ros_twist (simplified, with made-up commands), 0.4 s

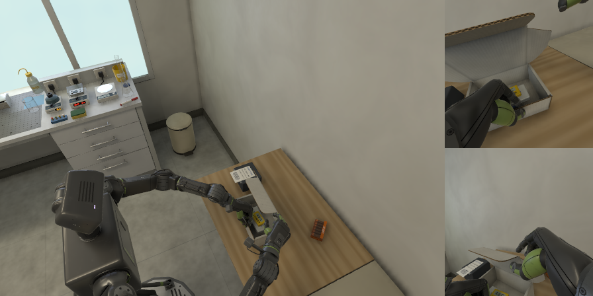R 626 -127 1116, 23 82 -52, 88 5 47, 12, tips 15 28 125, 15 66 126, 6 43 75, -10 40 66, -22 39 60. L 582 -18 936, -3 -42 -91, -100 6 0, 0, tips 15 -40 124, 17 -52 125, 7 -45 63, -10 -43 56, -22 -41 51. Base. Camera 266 -598 2106, 25 66 -71, 91 -41 -5

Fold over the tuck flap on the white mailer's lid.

right_twist: {linear: {x: 0.002, y: -0.094, z: -0.045}, angular: {x: -0.20, y: 0.60, z: -0.22}}
right_gripper: {position: 0.012}
right_thumb: {thumb_x: 0.000, thumb_y: 0.000, thumb_z: 0.000}
right_index: {index_x: 0.000, index_y: 0.000, index_z: 0.000}
right_middle: {middle_x: 0.000, middle_y: 0.000, middle_z: 0.000}
right_ring: {ring_x: 0.000, ring_y: 0.000, ring_z: 0.000}
right_little: {little_x: 0.000, little_y: 0.000, little_z: 0.000}
left_twist: {linear: {x: -0.070, y: -0.018, z: 0.001}, angular: {x: 0.00, y: 0.00, z: 0.00}}
left_gripper: {position: 0.000}
left_thumb: {thumb_x: 0.000, thumb_y: 0.000, thumb_z: 0.000}
left_index: {index_x: 0.000, index_y: 0.000, index_z: 0.000}
left_middle: {middle_x: 0.000, middle_y: 0.000, middle_z: 0.000}
left_ring: {ring_x: 0.000, ring_y: 0.000, ring_z: 0.000}
left_little: {little_x: 0.000, little_y: 0.000, little_z: 0.000}
cmd_vel: {linear: {x: 0.000, y: 0.000}, angular: {z: 0.000}}
